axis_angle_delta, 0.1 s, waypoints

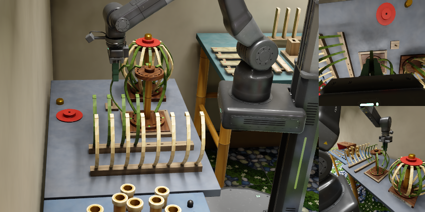R 563 108 960, -2 1 -100, 18 -98 -1, 10. Base. Camera 410 1807 1742, 0 -89 -46, -100 -2 5

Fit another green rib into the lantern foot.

position: -0.3 0.0 0.0; rotation: -0.44 -0.62 -0.65 0.4; gripper: 0.0
base: 0.0 0.0 0.0
